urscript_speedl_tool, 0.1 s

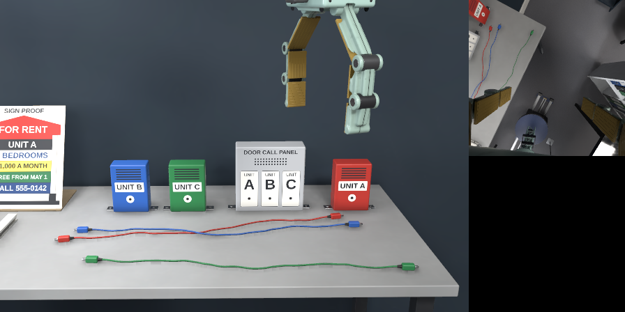R 134 180 757, 0 100 0, 33 0 -94, 176. Base. Camera 584, 0 30 95, 100 0 0

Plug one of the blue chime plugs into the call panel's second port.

speedl(in_tool([0.000, 0.000, 0.000, 0.00, 0.00, 0.00]), a=5)
rq_move(0)
set_base([0.154, -0.067, 0.61])
